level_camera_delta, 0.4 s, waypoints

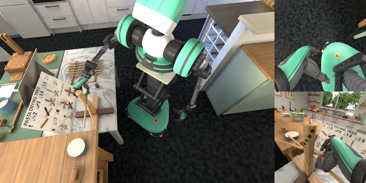R -395 744 430, 7 84 -54, -84 -25 -48, 12, tips 17 27 107, 18 64 108, 7 44 72, -10 41 62, -22 40 57. L 339 1199 472, -50 72 47, -18 -62 76, 96, tips 15 12 123, 21 -106 124, 4 -106 125, -13 -107 122, -28 -104 102. Base. Camera 1718, -3 85 53, 100 3 0

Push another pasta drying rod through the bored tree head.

R500495503500501500501t500500499i499502500m500500502r499499504l501500503 L499500500500500500500t500500500i500500500m500500500 B500500500
